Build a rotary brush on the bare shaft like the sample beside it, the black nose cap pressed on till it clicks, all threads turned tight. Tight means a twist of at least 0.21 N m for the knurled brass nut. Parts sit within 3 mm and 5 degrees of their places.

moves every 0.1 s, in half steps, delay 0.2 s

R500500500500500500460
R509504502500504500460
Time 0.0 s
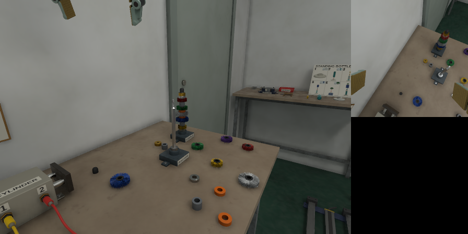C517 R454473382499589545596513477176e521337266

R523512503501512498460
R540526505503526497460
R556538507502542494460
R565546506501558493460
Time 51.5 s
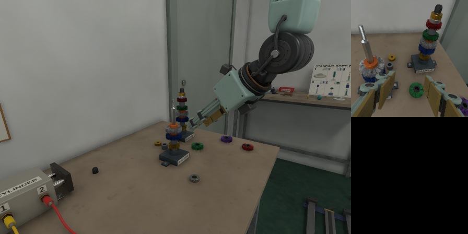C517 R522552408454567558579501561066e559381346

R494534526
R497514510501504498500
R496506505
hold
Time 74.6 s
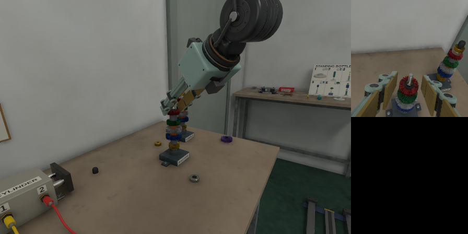C517 R498535401456565562582500558055e539364326

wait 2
R509496489500498500500
R519496477498494499500
R538512466498486499500
R550536461498476499486
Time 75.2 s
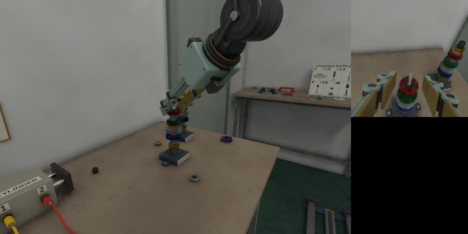C517 R499535400456565561581500558060e539363326

R549552463497468500500
R537560461496466499500
R525562461494464498500
R517560457495464496500
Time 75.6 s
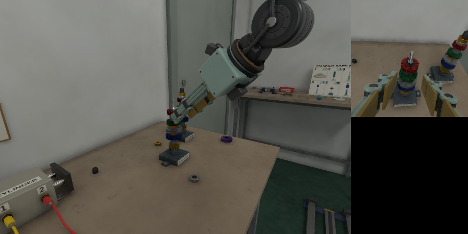C517 R508540392448567553571499570050e552367332

R515558453495464496500
R511560449497466497500
R508562447497468497500
R506562445497472497500
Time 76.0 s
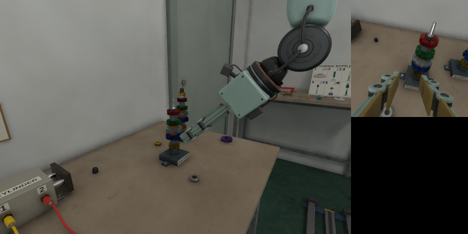C517 R512552384439569539553499585046e564377342

R504546457497480497500
R500528472497490497500
R497514485
hold
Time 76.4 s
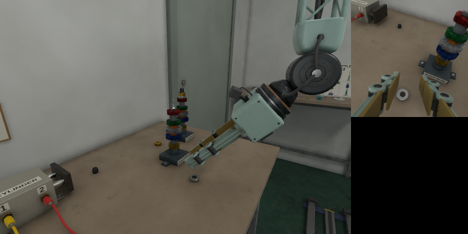C517 R514566372432570524532499595046e571389352

R500500500498498499500
hold
hold
R500518500
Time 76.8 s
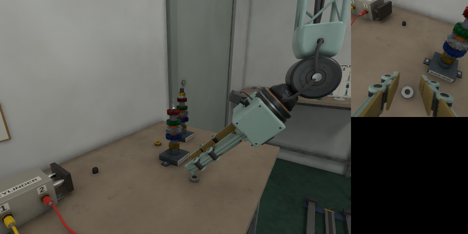C517 R514568370433570522531500595046e571390353

R500534500
R502542501
R500534500500500500460
R500524500500500500460
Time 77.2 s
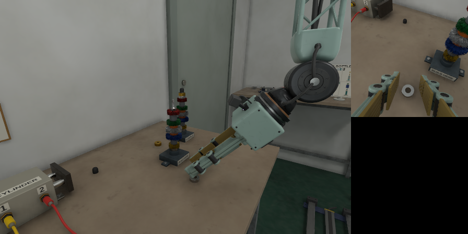C517 R514571370433571521530500595046e571393355

R500512500500502500460
R503504500501502498460
hold
hold
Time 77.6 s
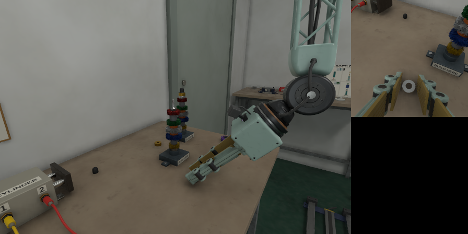C517 R514577370432570521530500595029e572400360

hold
hold
R499486502
R497470503
R495442509500504500500
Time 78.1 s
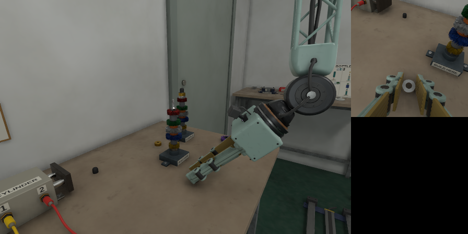C517 R514577370433571522530500595028e572399360

R492420519500510500500
R488408527500516500500
R486406535500520500500
R485406540500524503500
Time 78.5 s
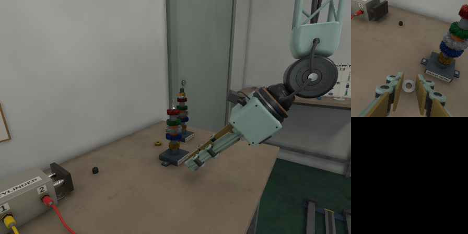C517 R513568372433571524533500594028e569387351

R485406540502526501500
R485406540502526501500
R483406540502526501500
R480410543502524501500
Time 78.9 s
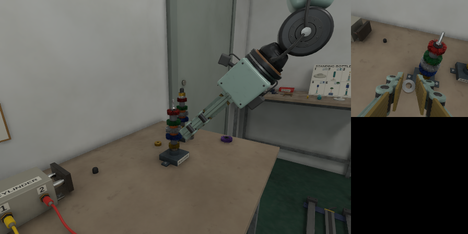C517 R510547379438571533548501588028e560367332

R473416548503522500500
R467436556503518500500
R461456561504512501500
R468482551503506503500
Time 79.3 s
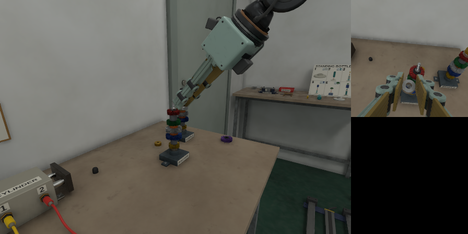C517 R506527388446572544563501577028e552353312

R481496533
R490502515
hold
hold
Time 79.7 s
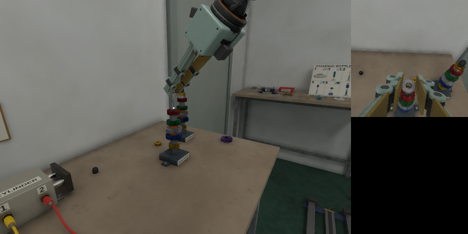C517 R498519401449571548569500572028e546352309

hold
R500512503
R500522503
R499530502
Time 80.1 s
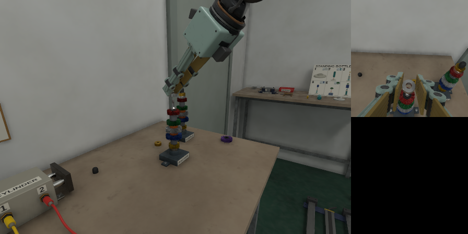C517 R498519401449571549569500572028e546352310

R500532497
R500532500
R500530500
R500524500
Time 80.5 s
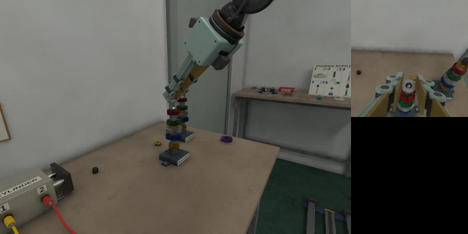C517 R498525401449571549569500572028e546356316

R500518500
R500510500
hold
hold
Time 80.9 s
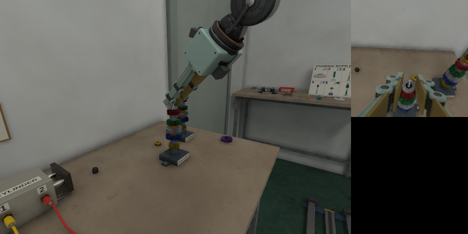C517 R498530401449571549569500572028e545359321

hold
hold
R500502500500500500518
hold
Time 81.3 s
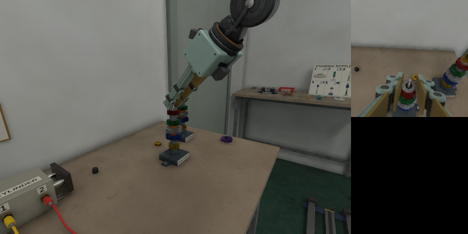C517 R498531401449571549569500572028e545359321

hold
hold
hold
hold
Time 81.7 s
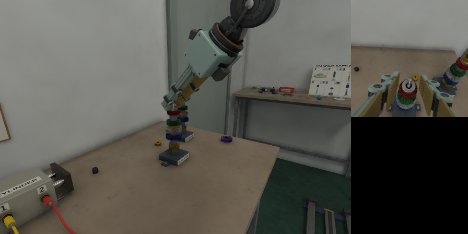C517 R498531401449571549569500572046e545360321

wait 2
R509492492502494494500
R521482487506486487500
R538472495513468475500
R550472512519452461500
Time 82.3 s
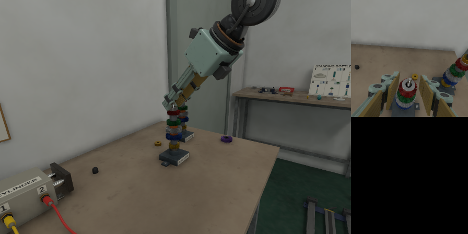C517 R499530401449571548568498574046e546359320

R546484532522442454500
R530498545524436452500
R514516553522432451500
R503524549521430452500
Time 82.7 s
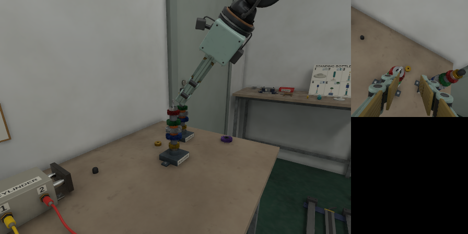C517 R508525403453577543536473589046e550354314

R490534541521430455500
R481540533520428457500
R475540524517428460500
R472538518516428461500
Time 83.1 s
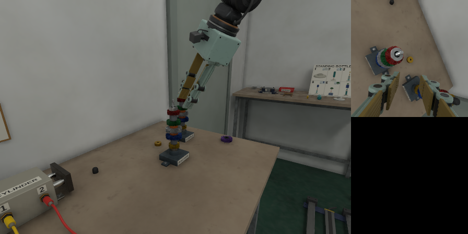C517 R508532414463587531466456583046e547359321

R475538515514430465500
R474536512511430468500
R473540514510428469500
R470540517507424469500
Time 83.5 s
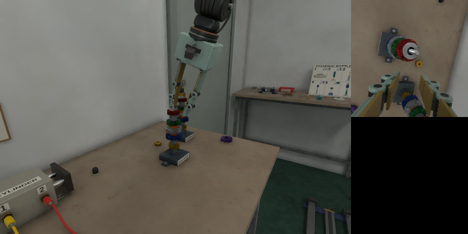C517 R503539418472593523421463550046e538365328

R469542519504420470500
R467542522503418471500
R460548524500418474500
R454552527498418477500
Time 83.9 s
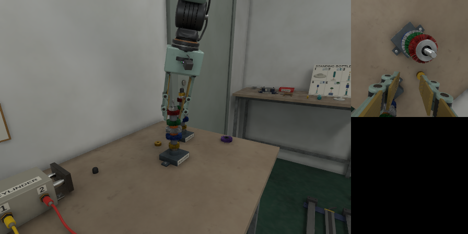C517 R496549422484598513402486485046e529374336

R450558529495422481500
R444564527494428482500
R451558522496446489500
R466542513499468494500
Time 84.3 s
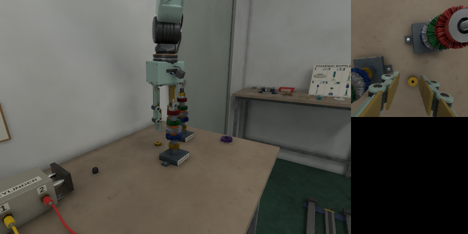C517 R487559427494600503424498435046e516389347

R486518504501486498500
R493506502
hold
hold
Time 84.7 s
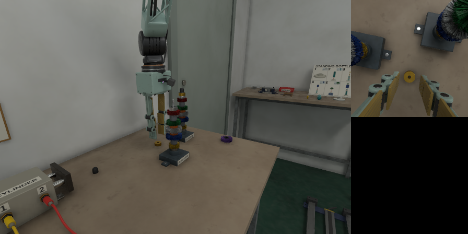C517 R479569431501600499446500416046e508400353

R500502500
R500518500
R501534498
R500540500
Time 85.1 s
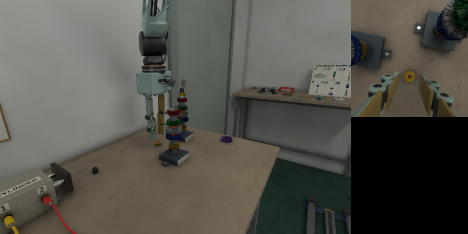C517 R479569431500600500446500416046e508400353

R500534500502500501460
R500524500502500501460
R500512500500500500460
hold
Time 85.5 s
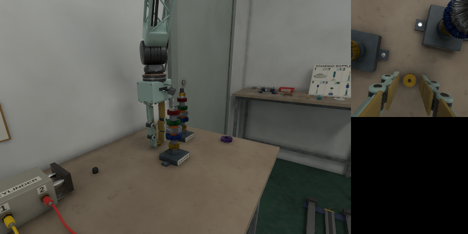C517 R479577430500600500446500416046e507405356

R500500500500500500464
hold
hold
hold
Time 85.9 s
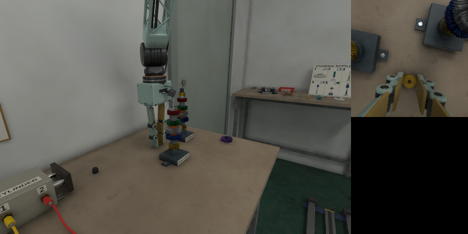C517 R480578430500600500446500416029e507406356

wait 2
R500484500500494500500
R501466498500486500500
R504438493500466500500
R506420489500446500500
R510414485498436499500
